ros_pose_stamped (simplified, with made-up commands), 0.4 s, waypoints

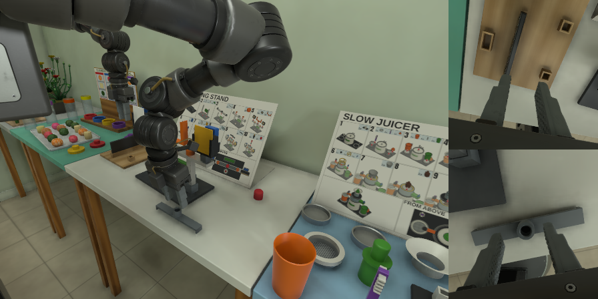R 350 -113 67, 20 5 -98, 23 -97 0, 47. L 394 373 176, 0 -2 -100, 27 -96 2, 30. Base. Camera 109 -587 448, 60 69 -41, 76 -64 2
right_pose: {position: {x: 0.3496, y: -0.1130, z: 0.0667}, orientation: {x: -0.988, y: -0.115, z: -0.101, w: 0.011}}
right_gripper: {position: 0.0468}
left_pose: {position: {x: 0.3941, y: 0.3735, z: 0.1759}, orientation: {x: 0.990, y: 0.139, z: -0.002, w: 0.010}}
left_gripper: {position: 0.0296}
base: {forward: 0.0000, left: 0.0000, turn_left: 0.000}

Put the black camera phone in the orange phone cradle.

right_pose: {position: {x: 0.3499, y: -0.1133, z: 0.0664}, orientation: {x: -0.988, y: -0.115, z: -0.101, w: 0.011}}
left_pose: {position: {x: 0.3926, y: 0.3914, z: 0.1001}, orientation: {x: 0.994, y: 0.108, z: 0.001, w: 0.001}}
